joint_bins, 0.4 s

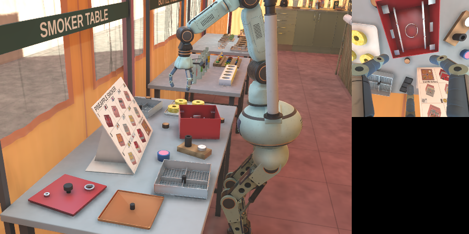R joints -25 3 115 -5 54 -38, 350 157 250, 0 -1 -100, 43 90 -1, 95, tips 0 -59 147, 47 27 147, -47 27 147. Torso joints 270. Base. Camera 6 1924 785, 19 -91 -37, -98 -22 2

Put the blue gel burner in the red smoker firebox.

89 166 104 121 117 235 146 128 130 128 127 127 128 129 127 128 128 128 128 128
